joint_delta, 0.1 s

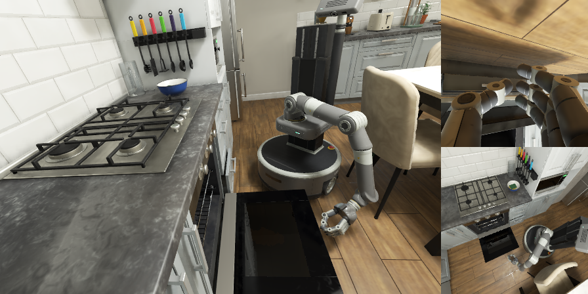R joints -76 85 1 77 -97 75 49, 418 449 156, 82 -29 -50, 34 94 0, 5, tips 0 -15 176, 30 13 178, 0 13 178, -30 13 178. Torso joints 274. Camera 1226 720 1159, -50 -70 -51, -76 64 -12

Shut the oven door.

R500487500513500500500501t500500500i500500500m500500500r500500500 T473
